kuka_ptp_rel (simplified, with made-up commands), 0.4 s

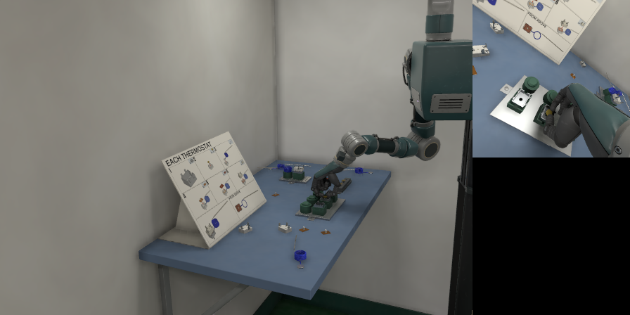R joints -10 23 -29 123 -10 -79 56, 375 -100 40, -4 10 -99, 95 -30 -6, 2, tips 18 34 107, 18 57 108, 6 44 68, -10 41 60, -21 40 55. Torso joints 784. Base. Camera 365 1502 642, 19 -94 -27, -98 -19 -5

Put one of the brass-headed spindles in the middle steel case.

PTP_REL {A1 0.14, A2 -0.04, A3 0.05, A4 0.36, A5 0.11, A6 -0.47, A7 -0.16}
GRIP(6.3)
SET_thumb({thumb_x 0.1, thumb_y -6.5, thumb_z 2.5})
SET_index({index_x -0.6, index_y 6.6, index_z 1.3})
SET_middle({middle_x 0.1, middle_y 0.2, middle_z 1.8})
